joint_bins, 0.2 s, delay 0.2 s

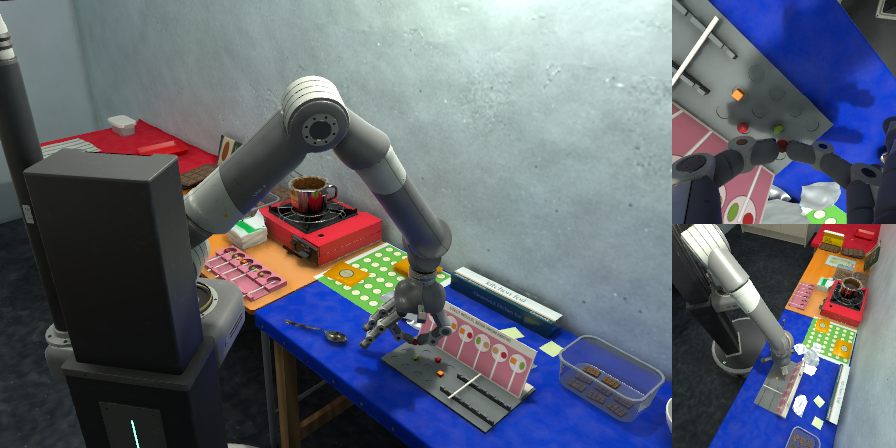R joints 83 40 21 110 -32 42 -153, 269 -458 61, 0 4 -100, -4 100 4, 7, tips 0 -17 158, 30 113 166, 0 13 160, -30 113 166. Torso joints 630. Base. Camera -798 -481 917, 87 17 -46, 18 -98 -1

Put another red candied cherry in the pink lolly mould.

115 118 130 141 134 123 151 6 128 128 128 128 128 128 128 128 128 128 128 128 128 128 128 128
